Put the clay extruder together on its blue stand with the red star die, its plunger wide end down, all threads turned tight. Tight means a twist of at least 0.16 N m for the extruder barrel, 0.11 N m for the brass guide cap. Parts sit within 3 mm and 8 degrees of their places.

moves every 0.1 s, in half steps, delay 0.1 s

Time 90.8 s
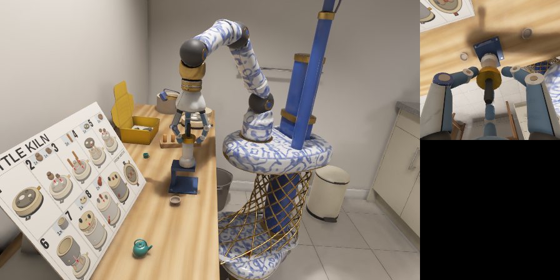C524 R492585449500600500570500572047t500468647i527516646m473516646e526512523

R502500500500460500500t500499500i496498500m504498500
R500500500500484500500i500499500m504498500
Ri501500500m504498500
Rt500505499i494496498m505497498
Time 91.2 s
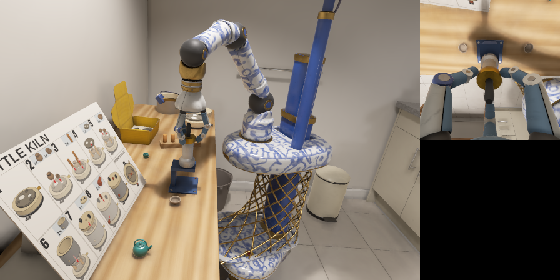C524 R493585449500600500549500587044t500467647i526515647m476514647e524513523

Rt500511497i486492495m512493495
R500500500500520500500t500518494i478487490m519488490
R500500500500544500500t500519492i476486487m523487487
R500498500500572500500
R500498500500596500500m522487488
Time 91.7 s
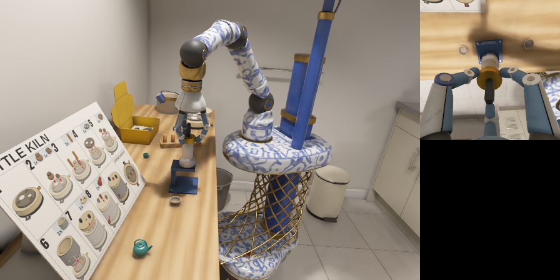C524 R493585449500600500561500579040t500470646i524514646m478513646e525512523

R500498502500610500500i477487488
R500498502500614500500
R500498502500614500500
R500498502500614498500
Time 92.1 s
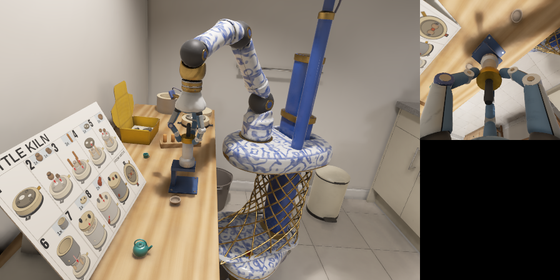C524 R493585449500600500599500516039t500470646i523514646m478513646e529511521

R501498504500614498500
R501498504500614500500
R501498504500614500500
R501498504500612498500
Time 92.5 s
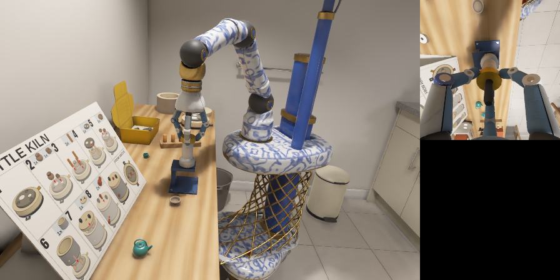C524 R493585449500600499584500446039t500470646i523514646m477513646e532510520

R501498504500614498500
R503498503502614498500
R503498503502614498500
R503498503500612498500
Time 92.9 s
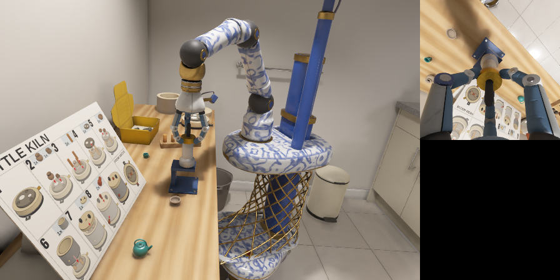C524 R492585449500600499507500400039t500471645i522515646m477514646e535510518

R503498503500612500500
R503498503500614500500
R505498503500614498500
R505498503500614498500t500516494i478484488m524486487
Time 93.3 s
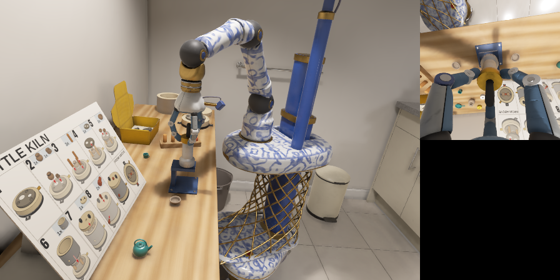C524 R492585449499600500431499427039t500471645i523515646m477514646e538510516

R505498503500614498500
R504498501500614498500
R504498501500612498500
R504498501500612500500
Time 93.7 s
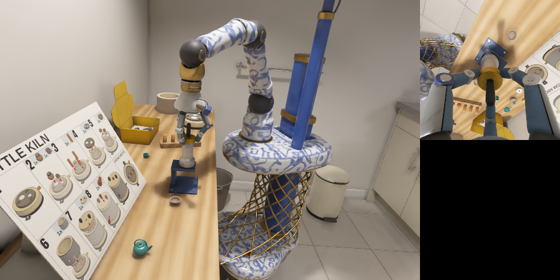C524 R492585449500600499400500502039t500472645i524515646m478515646e540510514

R504498501500612500500
R504498499500614498500i476486488m522485488
R504498499500614498500
R504498499500612500500
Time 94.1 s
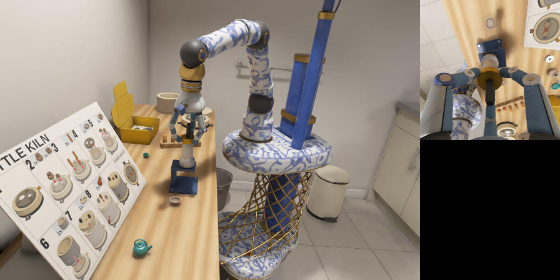C524 R492585450500600500433500575039t500471646i524514646m478514646e543510512

R502498500500594500500
R502498500500572500500
R502498500500560500500
R502498500500558500500i476487487
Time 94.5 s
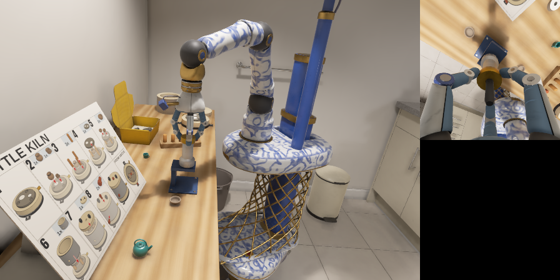C524 R492585450500600500496500600039t500471646i524514646m478514646e546511510

R502498500500558500500
R500498500500556500500
R500498500498558500500i474489487m520485488
R500498500498556500500
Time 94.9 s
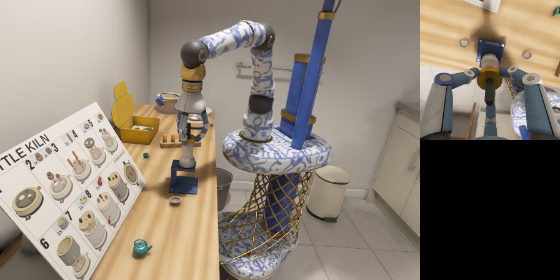C524 R493585449500600500532500595039t500471646i525513646m479514646e547511508

R500498500500540500500
Ri472493487m518481488
R500500500500498500500
Rt500517493i471495487m517478488
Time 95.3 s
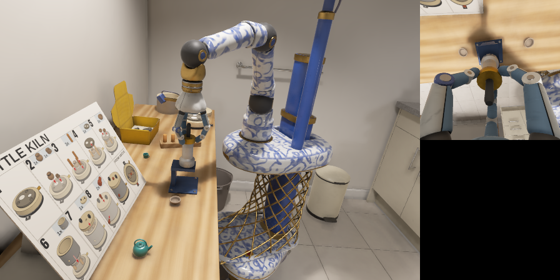C524 R493585449500600500561500579040t500471646i526510646m481518645e548511508

hold
Ri472496487m516478488
hold
Rt500514495i478494491m515483491
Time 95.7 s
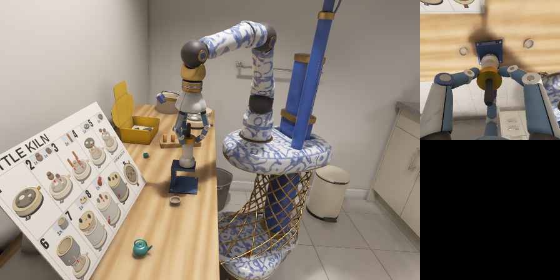C524 R493585449499600500558501581039t500471646i525511646m480517645e548511508

R500498500t500506499i494495498m505493498
R500496500t500500499i503498501m500501500
Rt500499500i503498500m499501500
Rt500499500i503498500m498501500
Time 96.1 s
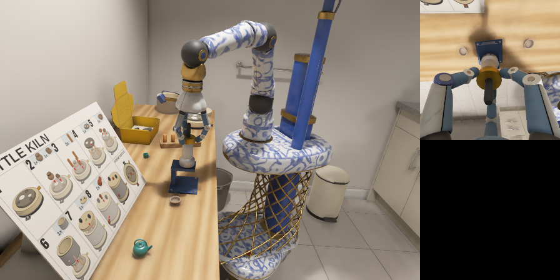C524 R493585449499600500559501581041t500469647i524515646m480517646e548511508

Rt500498500i503498500m498501500
Rt500496500i505501500m495502500
Rt500496500i505503500m493501500
Rt500498500i503504500m493500500
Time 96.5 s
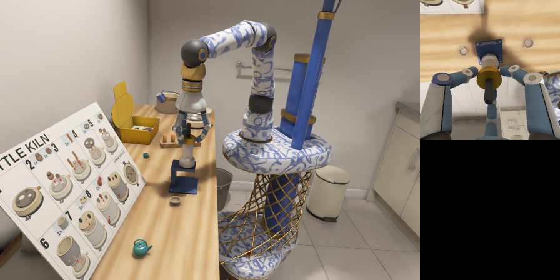C524 R493585449499600500559501581047t500466646i528513647m477519646e548511508

R500490500t500497500i503504500m492500500
R500470500t500492500i507506500m490503500
R500444500t500491500i508506500m490504500
R500420500t500493500
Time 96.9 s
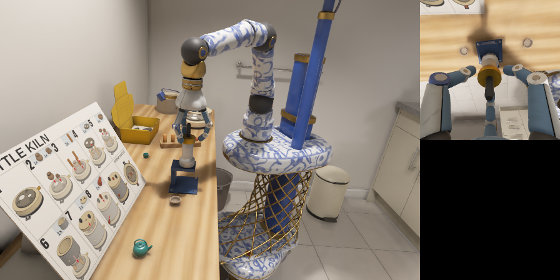C524 R493582449499600500559501581059t500462646i533518647m468520646e548511508

R506410509493500506500
R515414521482500512500
R524430534477500517500e556450580
R527454539479500517500e562458581
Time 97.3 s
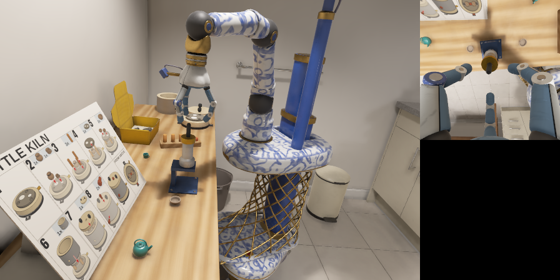C524 R494565451495600494559508580074t500455646i539522647m461523646e551506515

R529470539481498514500e559468577
R526476537484500512500e550476569
R523480532488500509500e538484553
R517486523493500504500e528490537
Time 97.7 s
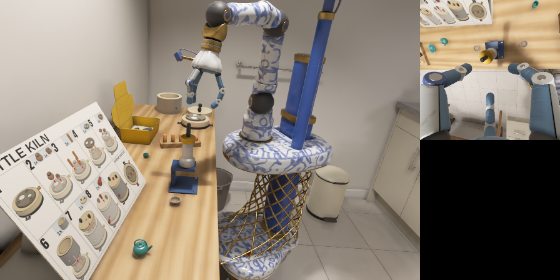C524 R499557459485597479557526578074t500455646i539523647m461523646e563499532

Re514496516
R503496503
hold
hold
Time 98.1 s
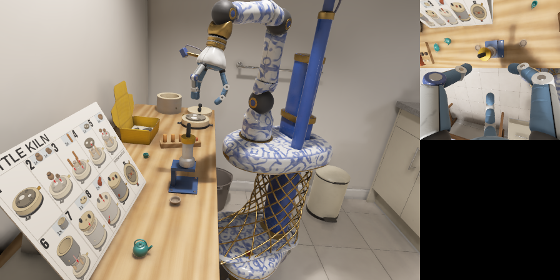C524 R501556462483595475557530577074t500455646i539523647m461523646e566497537

hold
hold
R500500500
hold
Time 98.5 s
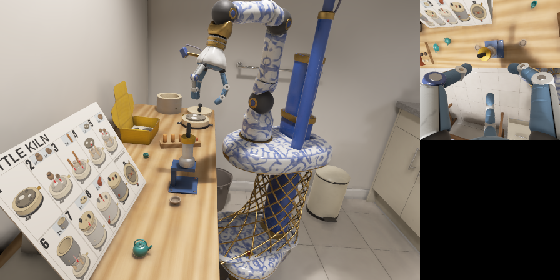C524 R501556462483596476557529577074t500455646i539523647m461523646e566497537

hold
hold
hold
hold
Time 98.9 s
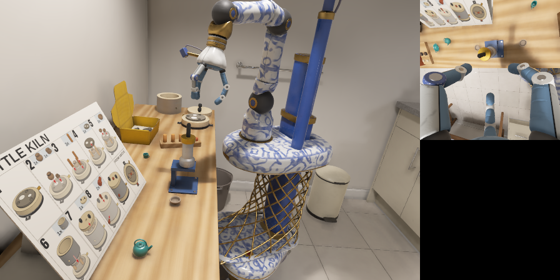C524 R501556462483596476557529577074t500455646i539523647m461523646e566497537

done
